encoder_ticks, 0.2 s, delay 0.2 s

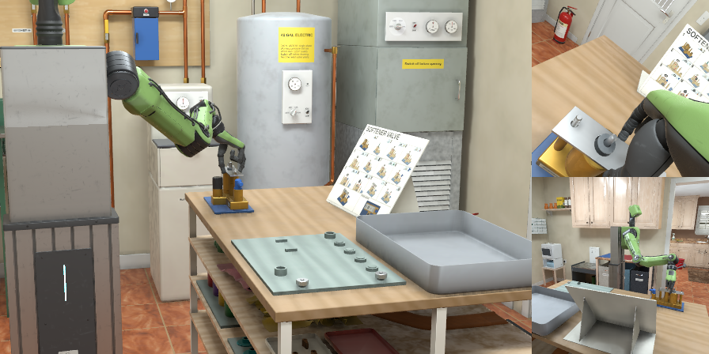R joints 33 42 67 -94 69, 505 -594 941, -2 1 -100, -3 -100 -1, 27, tips 15 17 125, 15 73 125, 6 45 63, -10 43 56. Torso joints 743. Base. Camera -2017 82 1401, 94 -30 -18, -30 -95 0
2423,2526,2805,976,2838,27,15,17,125,15,73,125,6,45,63,-10,43,56,743,0,0,2048

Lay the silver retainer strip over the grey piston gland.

2423,2526,2805,975,2837,36,15,11,124,15,81,125,7,44,68,-10,41,60,743,0,0,2048
